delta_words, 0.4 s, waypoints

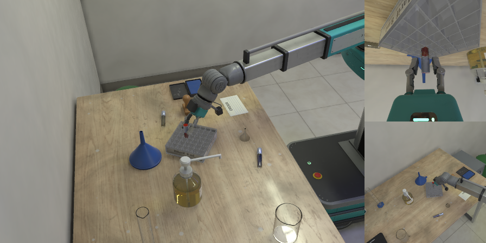R -38 887 1044, -52 80 -29, 49 0 -87, 28. Camera 958, -4 63 77, 100 6 0

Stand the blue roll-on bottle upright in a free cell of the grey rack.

R right 29 up 36 away 5 tipnear 14 cw 4 tipleft 9
